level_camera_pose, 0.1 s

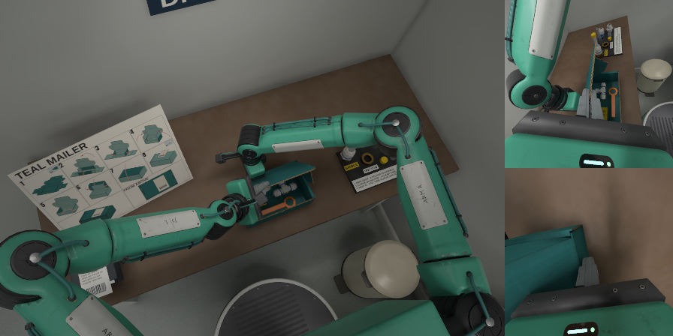R 76 1102 382, 5 99 -13, -38 14 91, 0. L 103 923 287, 59 57 57, 34 46 -82, 2. Base. Camera 1163, 7 94 34, 100 -8 0
R519776345505599487462514591000 L526731322559557557534546418002 B500500500

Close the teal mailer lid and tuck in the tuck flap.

R519776345504599487462514591000 L526732322558555560532552421001
